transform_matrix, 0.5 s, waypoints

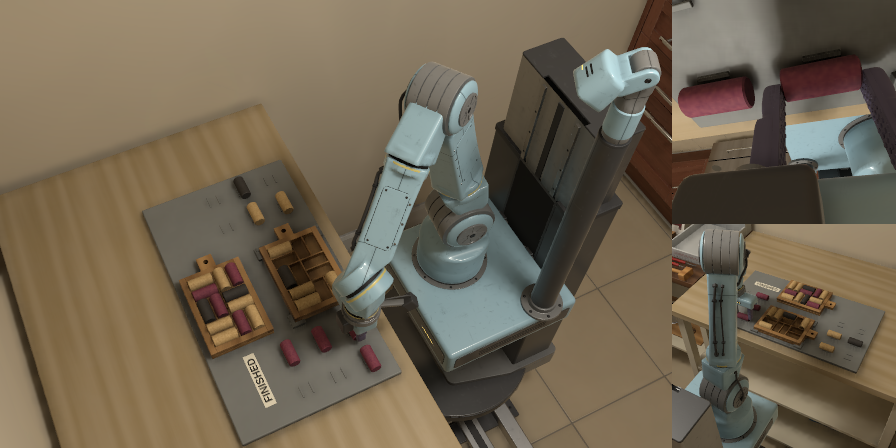R 364 152 40, 0 -1 -100, 1 -100 1, 48. Camera 703 745 1408, -25 -50 -83, -90 43 0
matrix: 1.000 0.008 0.000 0.364 0.008 -1.000 -0.007 0.152 0.000 0.007 -1.000 0.040; gripper: 0.048

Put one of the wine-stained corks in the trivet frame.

matrix: 1.000 0.008 0.000 0.364 0.008 -1.000 -0.007 0.152 -0.001 0.007 -1.000 0.058; gripper: 0.037
